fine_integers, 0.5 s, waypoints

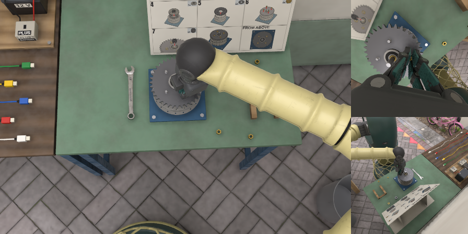R 645 53 131, 3 5 -100, -73 -68 -6, 7. Camera 310 -22 1115, 25 8 -97, 31 -95 0
64459,5272,13132,-28230,12378,-92,674

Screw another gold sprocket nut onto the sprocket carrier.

64418,5284,13305,-28147,12562,-82,1900
